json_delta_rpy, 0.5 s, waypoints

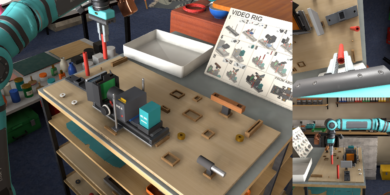R 752 40 193, 0 1 -100, 30 95 1, 17. Base. Camera -151 -637 665, 73 39 -57, 47 -88 -1

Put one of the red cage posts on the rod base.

{"arm": {"position": {"x": -104.1, "y": -174.1, "z": 72.4}, "rotation": {"roll": -0.2, "pitch": 0.0, "yaw": 0.0}, "grip": 0.00}}
